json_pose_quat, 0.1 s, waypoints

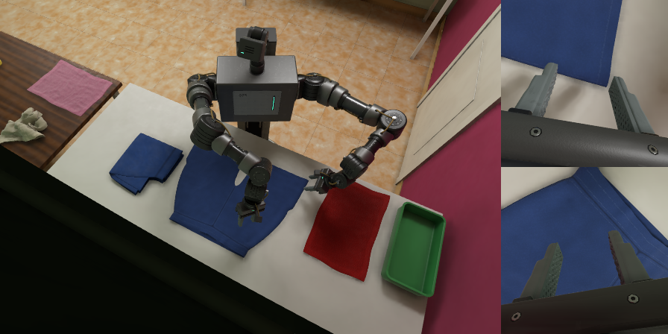R 649 -54 136, 32 -17 -93, 38 -88 30, 51. L 446 250 62, -27 -51 -82, -89 46 0, 57. Base. Camera 973 -54 1272, -45 2 -89, 2 100 1
{"right": {"position": [0.649, -0.054, 0.136], "rotation": [0.123, 0.958, 0.217, 0.140], "gripper": 0.051}, "left": {"position": [0.446, 0.250, 0.062], "rotation": [0.258, 0.495, -0.815, 0.156], "gripper": 0.057}, "base": [0.000, 0.000, 0.000]}

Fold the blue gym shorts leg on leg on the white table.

{"right": {"position": [0.683, -0.062, 0.105], "rotation": [0.108, 0.976, 0.063, 0.180]}, "left": {"position": [0.446, 0.248, 0.058], "rotation": [0.258, 0.495, -0.815, 0.157]}}
